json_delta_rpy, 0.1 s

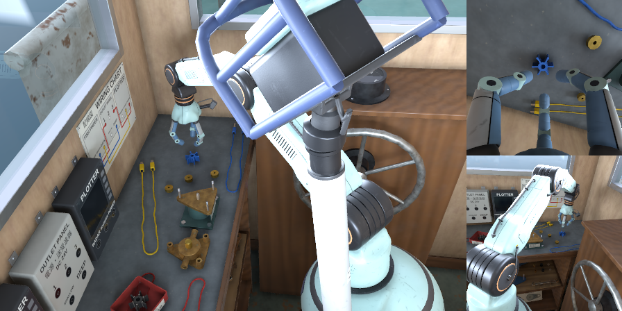R 597 -186 97, 0 2 -100, -37 93 2, 41, tips 0 -28 146, 25 14 146, -25 14 146. Base. Camera -201 651 1010, 45 -60 -66, -83 -56 -5

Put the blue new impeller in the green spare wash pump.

{"arm": {"position": {"x": -0.8, "y": -0.4, "z": -4.8}}}
